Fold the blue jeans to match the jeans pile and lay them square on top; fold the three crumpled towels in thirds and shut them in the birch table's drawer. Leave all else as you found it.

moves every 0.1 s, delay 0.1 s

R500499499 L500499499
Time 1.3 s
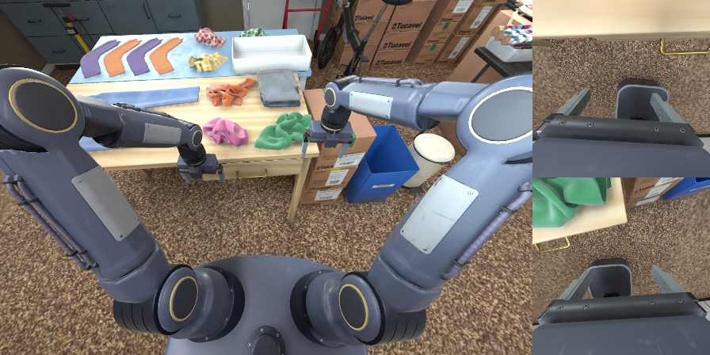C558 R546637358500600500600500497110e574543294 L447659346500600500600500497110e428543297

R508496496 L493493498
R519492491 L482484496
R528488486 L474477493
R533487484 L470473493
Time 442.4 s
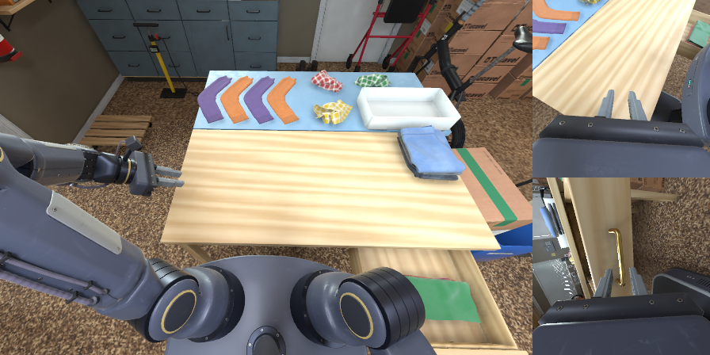C558 R626702210503550587498587450030e575613171 L438632332565571528539500408025e429533273

R500503506
R500507512
R500508514e507501502
R500508513e509499503
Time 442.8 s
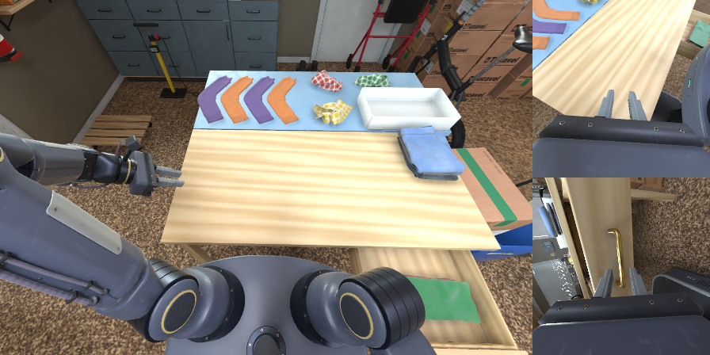C558 R627703212503550587498587450030e576614172 L438632332565571528539500408025e429533273

R500508514
R500507513
R500504508
hold
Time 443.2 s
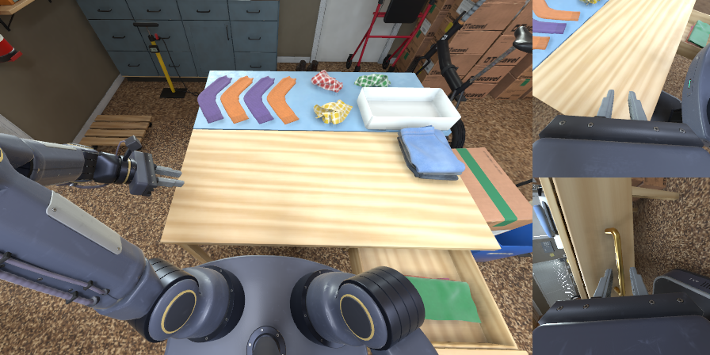C558 R626707218503550587498587450030e578614172 L438632332565571528539500408025e429533273

hold
R500499500
R500499500499500500489
hold
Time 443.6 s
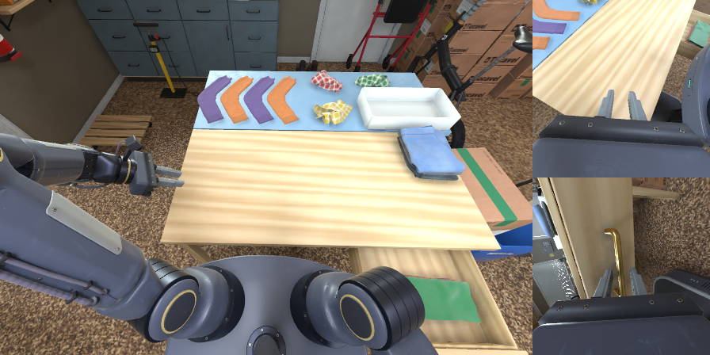C558 R627707219503550586498586450030e579615172 L438632332565571528539500408025e429533273

hold
hold
hold
hold
R500500500500500500491
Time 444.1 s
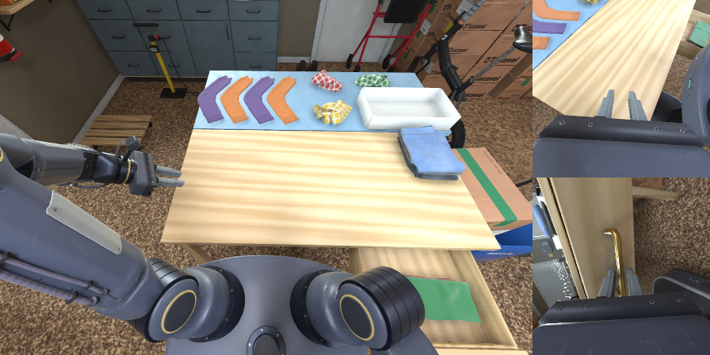C558 R627707219503551586498586449019e579614173 L438632332565571528539500408025e429533273

hold
hold
R500500500500500500489
hold
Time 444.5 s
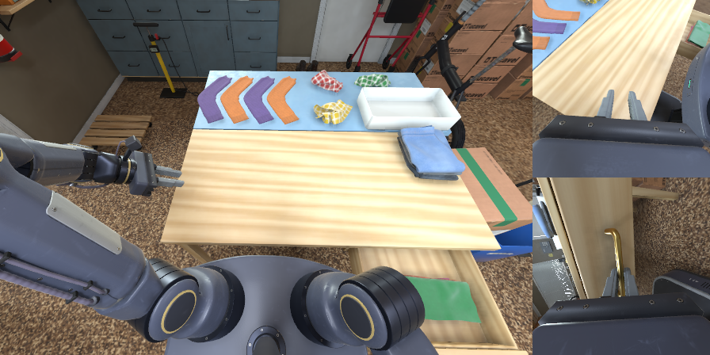C558 R627707219503551586498586449011e579614172 L438632332565571528539500408025e429533273

hold
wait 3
R500500504
R500500509
R500500515
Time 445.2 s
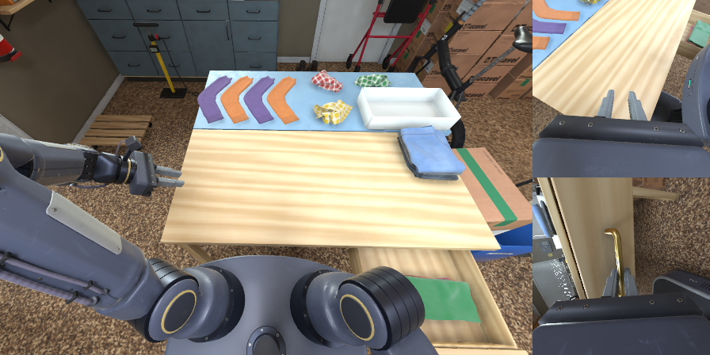C558 R627707219503551586499586449010e579614173 L438632332565571528539500408025e429533273

R500500518
R500500519501500501500
R501500519
R501500520
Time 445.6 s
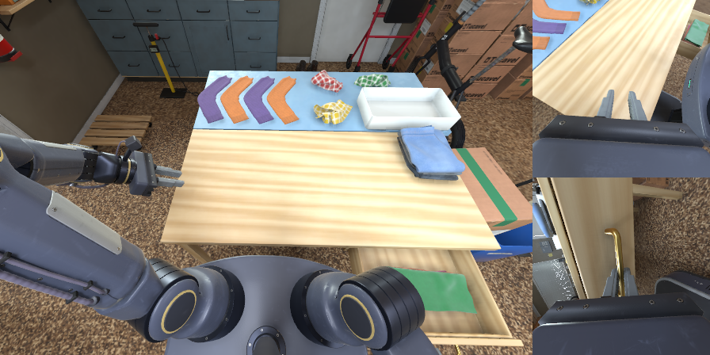C558 R627707226503550586499586450010e579614173 L438632332565571528539500408025e429533273

R501500521
R501500521
R501500521
R501500521
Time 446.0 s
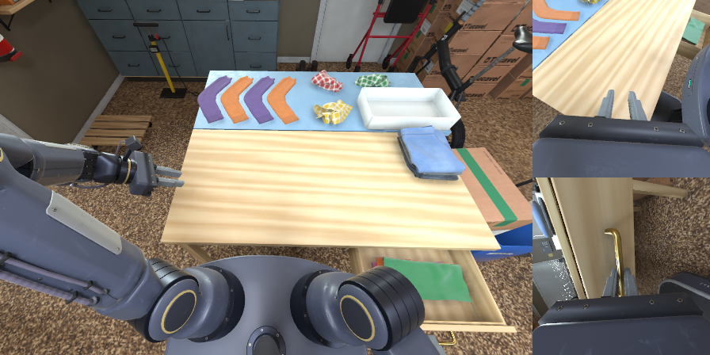C558 R627707234503550586499586450010e581614173 L438632332565571528539500408025e429533273

R501500521
R501500520
R501500519
R501500517
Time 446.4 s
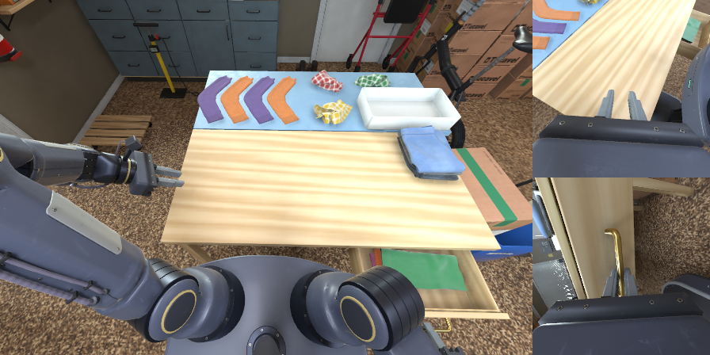C558 R627707242503550586499586450010e582614174 L438632332565571528539500408025e429533273

R501500517
R501500513
hold
R501500503
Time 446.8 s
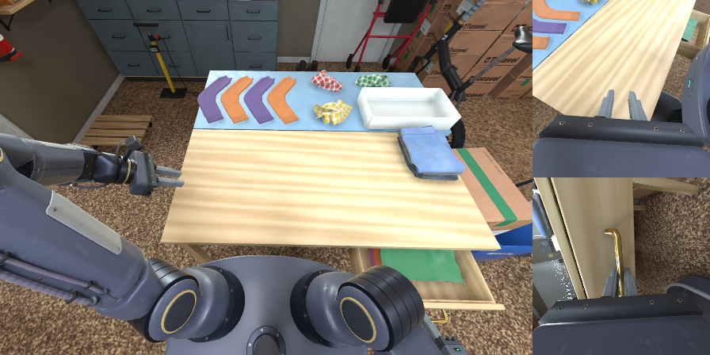C558 R627707247503550586499586450010e584615174 L438632332565571528539500408025e429533273

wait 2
R501500503
R501499509
R501499514
R501499517
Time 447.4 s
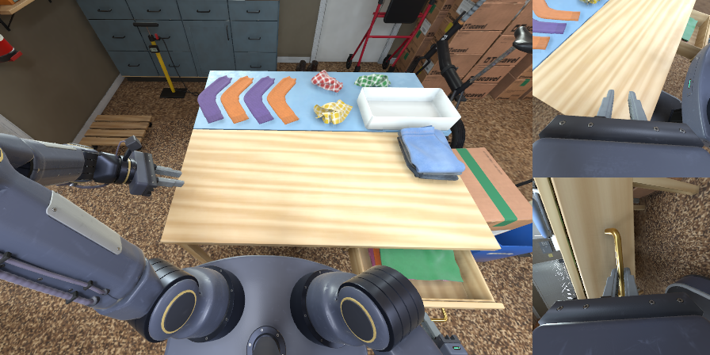C558 R627707248503550586499586450010e584615175 L438632332565571528539500408025e429533273

R501499517
R501499518
R501499520
R502499520
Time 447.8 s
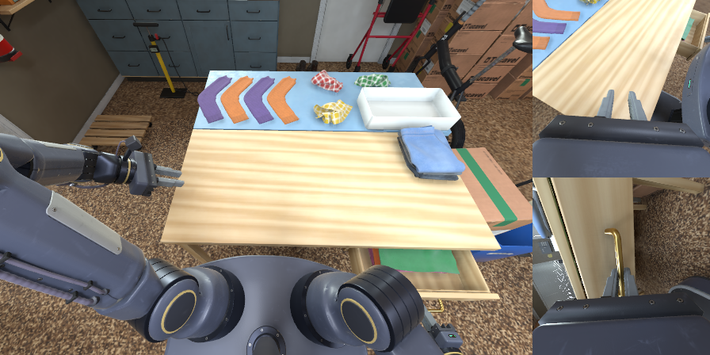C558 R627707255503550586499586450010e586616176 L438632332565571528539500408025e429533273

R502499521
R502499521501501501500
R502499521
R502499522
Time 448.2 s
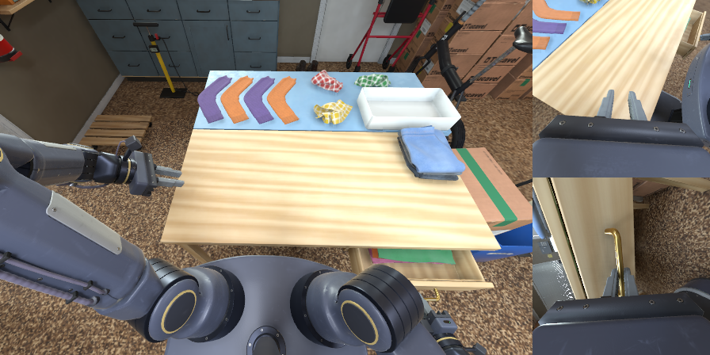C558 R628707263503550586499586450010e589618177 L438632332565571528539500408025e429533273

R502499521
R502499520
R502499521
R502499521
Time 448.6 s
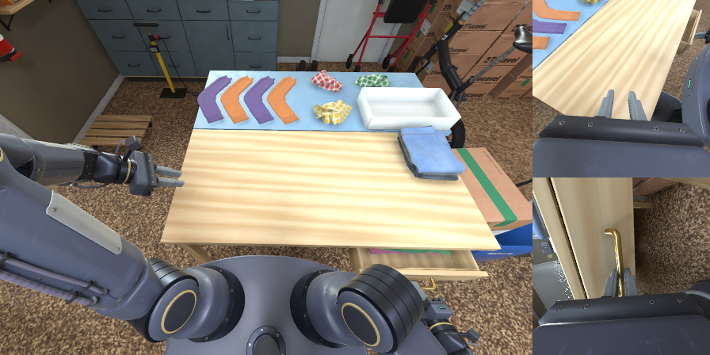C558 R628707271503550586499587450010e593620179 L438632332565571528539500408025e429533273

R502499520
R502498520
R502498519
R502498518
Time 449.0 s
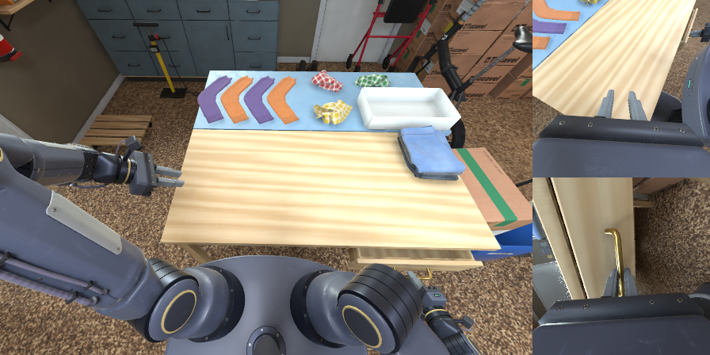C558 R628707278503550586499587450010e597622182 L438632332565571528539500408025e429533273

R502498517
R502498516
R502498514
R502498508
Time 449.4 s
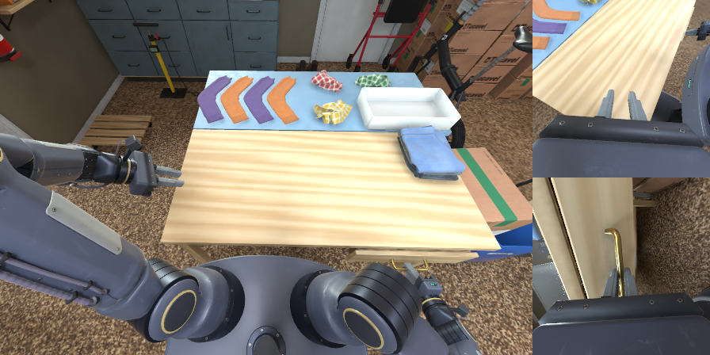C558 R628707286503550586499587450010e601623185 L438632332565571528539500408025e429533273

hold
hold
R502498502e507495505
R502498503e507496505
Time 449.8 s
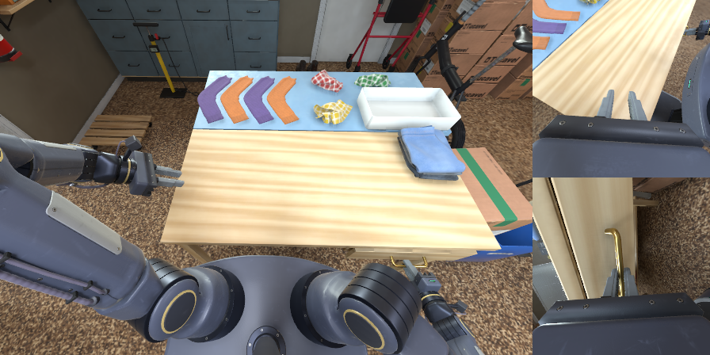C558 R628707288503550586499587450010e602624186 L438632332565571528539500408025e429533273

R502498504e504499503
R502498504e503499502
R502498504e503501503
R502498505e503499502
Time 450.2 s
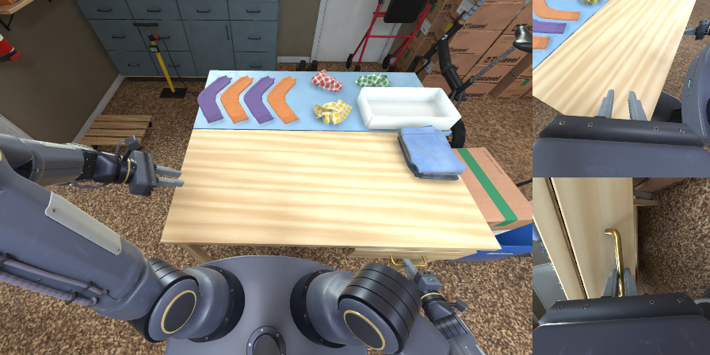C558 R628707289503550587499587450010e604623187 L438632332565571528539500408025e429533272

R502498505e504501504
R502498505e503501503
R502498505e503501503
R502498505e504501504
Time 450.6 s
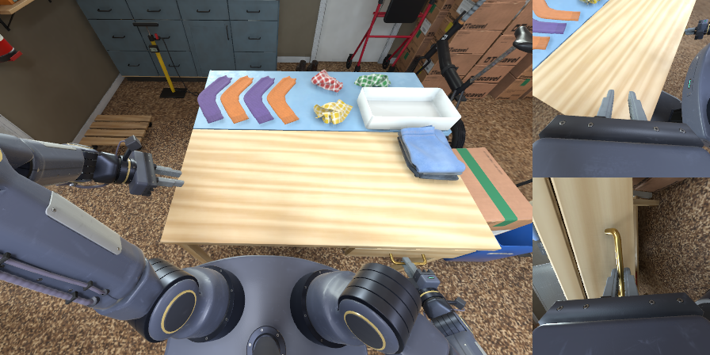C558 R628707290503550587499587450010e605623188 L438632332565571528539500408025e429533273

R502498505e504499503
R502498505501500502500e503502503
R502498507e503503503
R500500500500500500500e500500500
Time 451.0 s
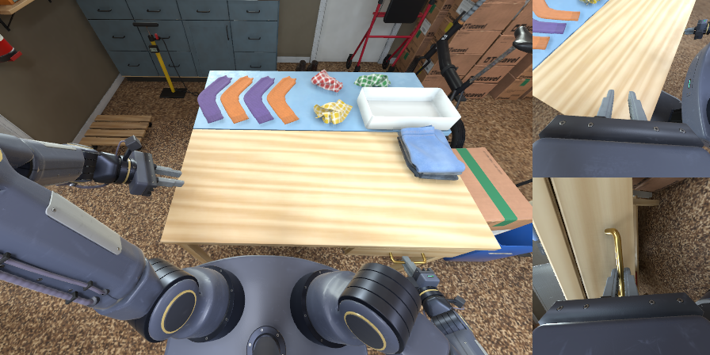C558 R628707291503550587498587450010e605623189 L438632332565571528539500408025e429533273

R501499500500501500500e500499500
hold
hold
hold
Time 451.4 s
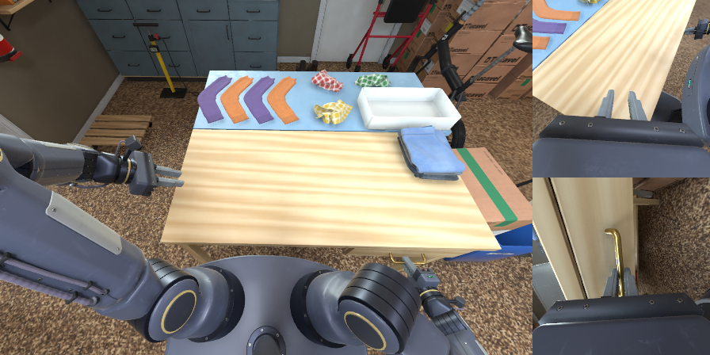C558 R628707291502550586499586450010e605623188 L438632332565571528539500408025e429533273

hold
R502499501501501501510
R502498501
R502498501500501501511
hold
R500500500500501501510
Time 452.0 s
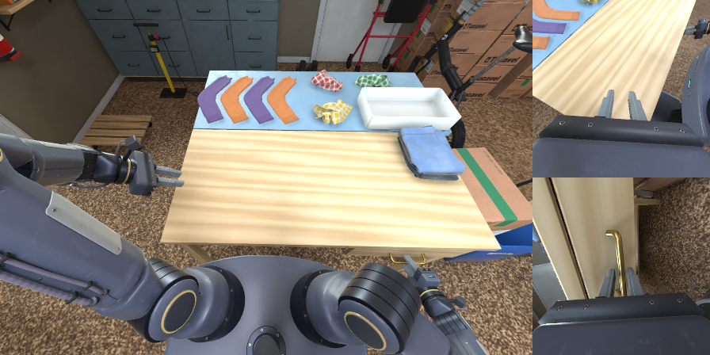C558 R629706291502550587498587450021e606623189 L438632332565571528539500408025e429533273

hold
hold
hold
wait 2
R499495489
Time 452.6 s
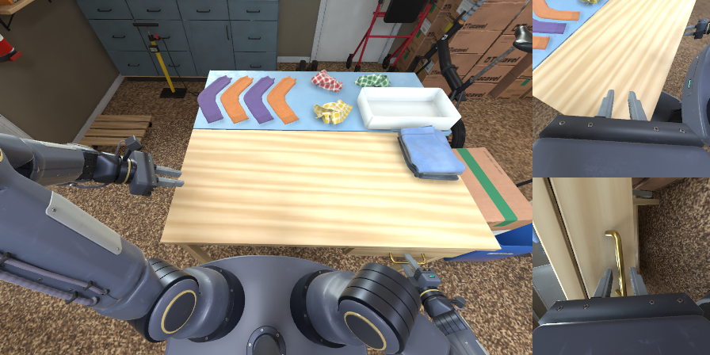C558 R629706291503550587497587450031e606623189 L438632332565571528539500408025e429533273

R498490479500499499503
R497486475
R497484475499500499515
R497481475495499499500
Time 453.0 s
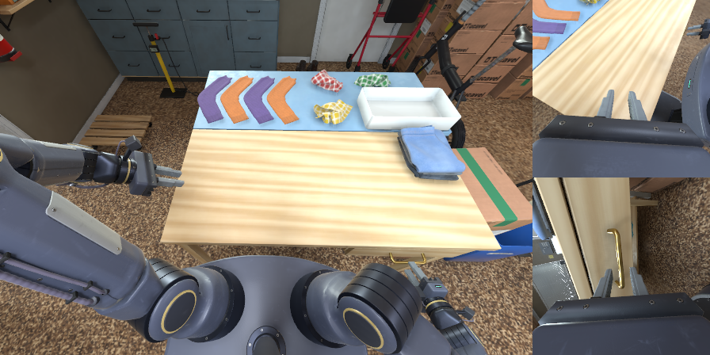C558 R628702282503550586498587450036e602617185 L438632332565571528539500408025e429533273

R497478475492499499515
R497475477490499499500
R497472479490498498511
R498472485490498498500
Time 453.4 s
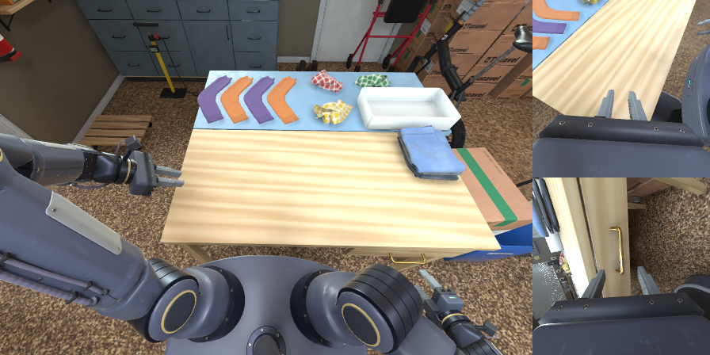C558 R627692272503561579501579439065e598598184 L438632332565571528539500408025e429533273

R498472489490498499510
R498471492490498499500
R498471494490498499508
R498472495491498498500
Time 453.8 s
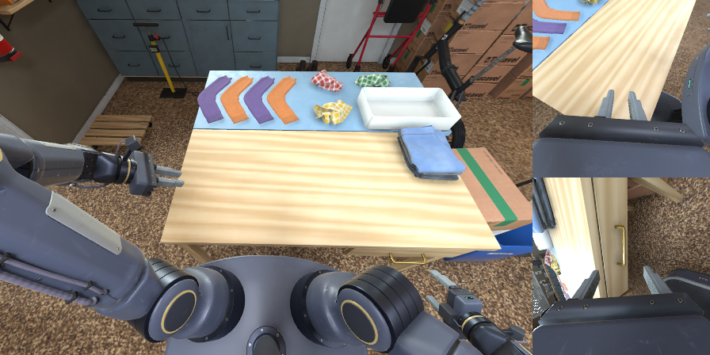C558 R626679267502572569504569428086e596576191 L438632332565571528539500408025e429533273

R497475497493499498500
R498485498496500499500e494475518
R499496500e500492509
R500499500500499501500e501500501
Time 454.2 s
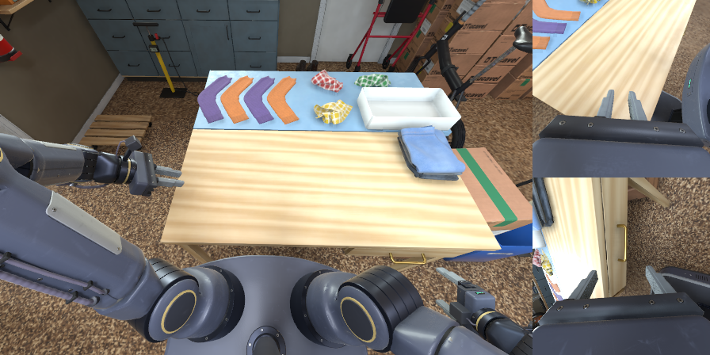C558 R625671266503579562506562421088e592559201 L438632332565571528539500408025e429533273

Re500501499
R500500500500500500500
hold
hold
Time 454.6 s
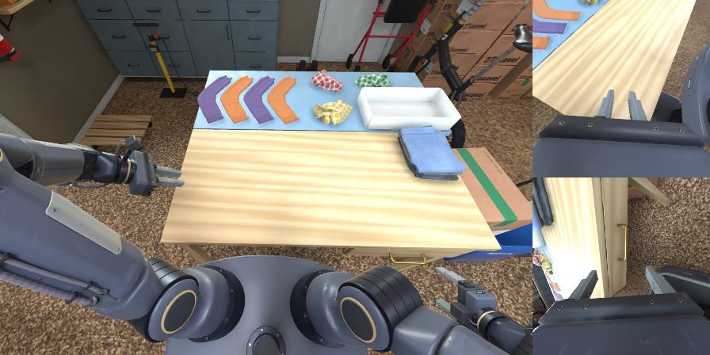C558 R625671266502579562506562421088e592559201 L438632332565571528539500408025e429533273

hold
hold
hold
hold
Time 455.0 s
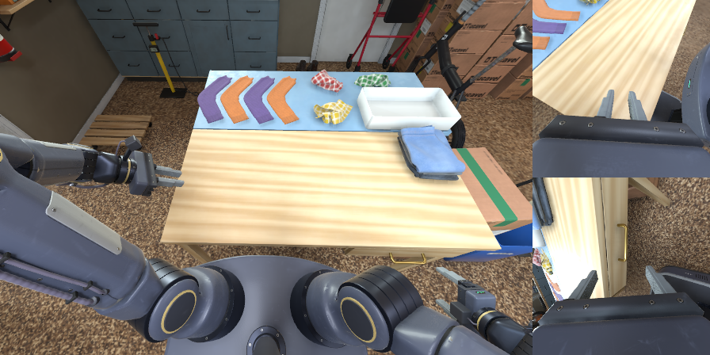C558 R625671266502579562506562422088e592559201 L438632332565571528539500408025e429533273

hold
hold
hold
hold
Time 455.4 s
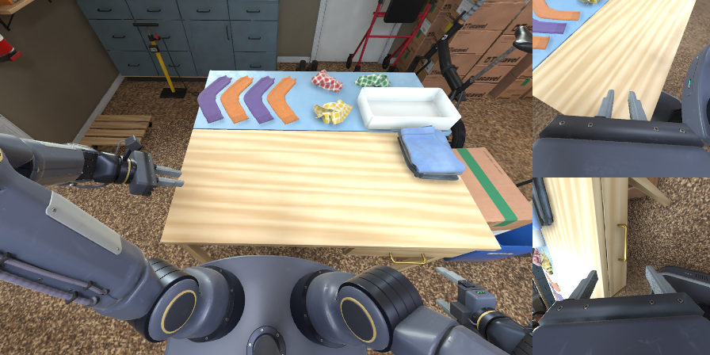C558 R625671266502579562506562422088e592559201 L438632332565571528539500408025e429533273

done
